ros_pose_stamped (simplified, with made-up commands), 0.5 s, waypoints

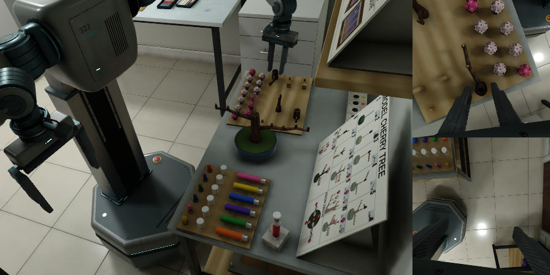R 382 -398 288, 0 0 -100, 0 -100 0, 128. L 456 508 51, -3 -13 -99, -100 0 3, 39. Camera 950 -576 868, -46 54 -71, 82 55 -11
right_pose: {position: {x: 0.3823, y: -0.3983, z: 0.2881}, orientation: {x: 1.000, y: 0.000, z: -0.001, w: 0.001}}
right_gripper: {position: 0.1280}
left_pose: {position: {x: 0.4563, y: 0.5083, z: 0.0507}, orientation: {x: 0.705, y: -0.706, z: 0.036, w: 0.057}}
left_gripper: {position: 0.0395}

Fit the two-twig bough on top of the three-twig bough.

right_pose: {position: {x: 0.3823, y: -0.3982, z: 0.2881}, orientation: {x: 1.000, y: 0.000, z: 0.000, w: 0.000}}
left_pose: {position: {x: 0.4556, y: 0.5055, z: 0.0311}, orientation: {x: 0.705, y: -0.706, z: 0.040, w: 0.051}}
left_gripper: {position: 0.0004}
